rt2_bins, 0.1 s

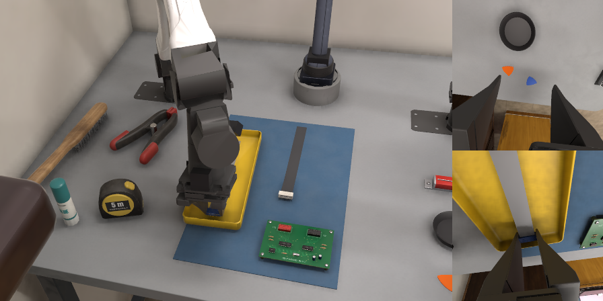R 393 -124 22, 31 3 -95, -6 100 1, 24. L 397 297 125, 0 -1 -100, 4 100 -1, 75. Camera 936 73 675, -71 -22 -67, -25 97 -5

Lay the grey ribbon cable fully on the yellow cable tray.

0 128 128 127 128 128 128 206 128 128 128 128 128 128 0
